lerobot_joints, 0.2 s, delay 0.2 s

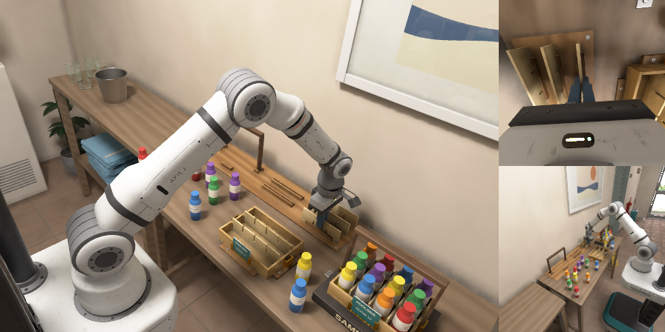R joints 15 46 90 0 44 -106, 642 -154 37, 1 0 -100, -100 -1 -1, 4. Torso joints 512. Base. Camera -86 -542 793, 58 57 -58, 73 -69 6
{"j1.pos": 14.9, "j2.pos": 45.8, "j3.pos": 89.6, "j4.pos": 0.0, "j5.pos": 44.2, "j6.pos": -105.6, "grip.pos": 3, "t1.pos": 511.6, "forward.pos": 0.0, "left.pos": 0.0, "turn_left.pos": 0.0}

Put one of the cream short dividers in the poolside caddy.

{"j1.pos": 14.9, "j2.pos": 43.9, "j3.pos": 89.6, "j4.pos": 0.0, "j5.pos": 46.0, "j6.pos": -105.7, "grip.pos": 0, "t1.pos": 511.6, "forward.pos": 0.0, "left.pos": 0.0, "turn_left.pos": 0.0}
